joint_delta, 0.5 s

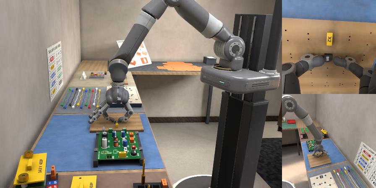R joints 15 48 0 102 -9 33 -3, 598 -143 10, 3 -1 -100, 94 -34 3, 19, tips 0 -22 158, 30 122 159, 0 20 160, -30 125 157. Torso joints 802. Base. Camera 1043 994 518, -43 -85 -29, -90 44 3

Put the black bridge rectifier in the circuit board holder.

R500500500500500500501490t500504499i500501499m500494499r500499501
